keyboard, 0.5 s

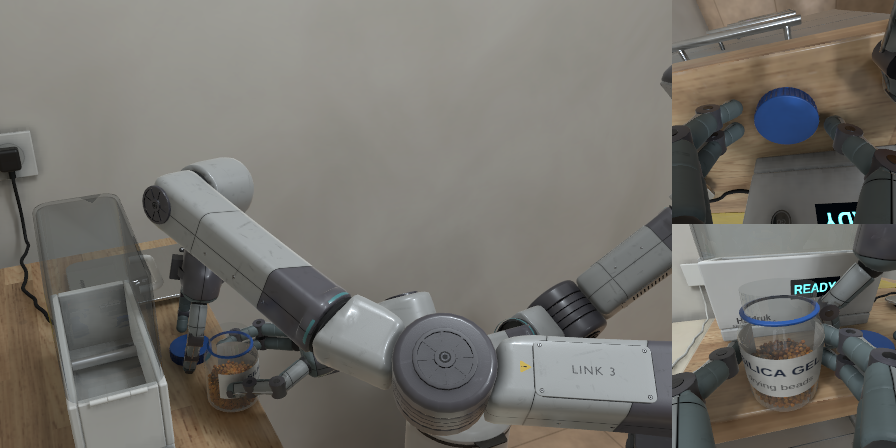R -128 569 736, -96 13 -25, -25 -1 97, 60, tips 0 -41 145, 12 36 147, -12 37 146. L -203 594 827, -22 98 -3, 18 1 -98, 73, tips 0 46 146, 12 -44 147, -12 -45 147. Camera 613, 0 44 90, 100 0 0

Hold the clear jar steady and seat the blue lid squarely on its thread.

R> x15 L> x23 thumb 0 -12 0 index 0 13 0 middle 0 13 0
